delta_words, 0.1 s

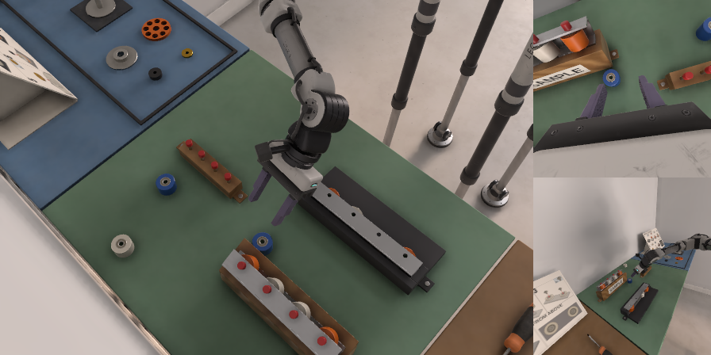R -37 904 467, -47 79 -39, -65 -1 76, 57. Base. Camera 986, -4 86 51, 100 4 0

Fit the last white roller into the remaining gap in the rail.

R left 59 cw 1 B500500500
